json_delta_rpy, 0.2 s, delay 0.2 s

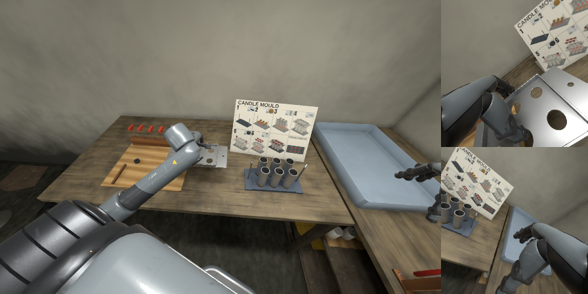R 515 -328 298, 0 -1 -100, 99 15 -1, 96, tips 17 -13 122, 29 106 123, 6 107 125, -18 107 121. L 494 343 163, 9 3 -100, -92 -39 -9, 73, tips 17 -3 124, 28 -92 125, 6 -92 124, -14 -42 57. Base. Head 27 45. Camera 123 38 647, 63 32 -70, 46 -89 0

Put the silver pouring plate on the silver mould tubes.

{"left": {"position": {"x": 20.9, "y": -38.2, "z": 9.9}, "grip": 0.61}}
